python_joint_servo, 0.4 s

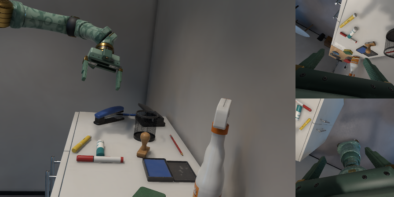R joints 123 13 -93 98 -101 108 -131, 412 -2 319, 0 0 -100, 0 -100 0, 110. L joints 73 79 -71 101 127 -51 -8, 538 353 202, 51 -55 -66, 56 80 -24, 110. Torso joints 313. Camera 1189 -320 394, -54 80 -24, 81 58 11
right.servo_j([2.141, 0.233, -1.629, 1.710, -1.758, 1.892, -2.287])
right.gripper.move(0.110)
left.servo_j([1.280, 1.381, -1.239, 1.755, 2.215, -0.891, -0.139])
left.gripper.move(0.110)
torso.move(0.313)

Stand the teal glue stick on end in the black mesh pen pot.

right.servo_j([2.143, 0.234, -1.628, 1.710, -1.757, 1.894, -2.288])
left.servo_j([1.475, 1.229, -1.504, 1.688, 2.100, -0.750, -0.335])
torso.move(0.312)
